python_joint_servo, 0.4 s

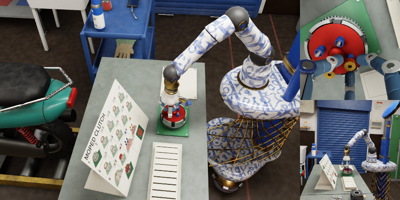R joints -18 34 -4 99 3 48 -5, 521 125 105, -1 0 -100, 95 32 -1, 26, tips 0 -21 146, 18 10 146, -19 11 146. Torso joints 507. Base. Camera 735 972 1212, -9 -64 -76, -99 15 -1
arm.servo_j([-0.316, 0.586, -0.065, 1.727, 0.044, 0.836, -0.093])
arm.gripper.move(0.026)
arm.move_thumb(0.000, -0.021, 0.146)
arm.move_index(0.018, 0.010, 0.146)
arm.move_middle(-0.019, 0.011, 0.146)
torso.move(0.507)
base.move(0.000, 0.000, 0.000)

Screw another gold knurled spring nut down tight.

arm.servo_j([-0.323, 0.590, -0.078, 1.726, 0.055, 0.834, -0.050])
arm.gripper.move(0.014)
arm.move_thumb(0.000, -0.015, 0.146)
arm.move_index(0.012, 0.007, 0.146)
arm.move_middle(-0.014, 0.007, 0.146)
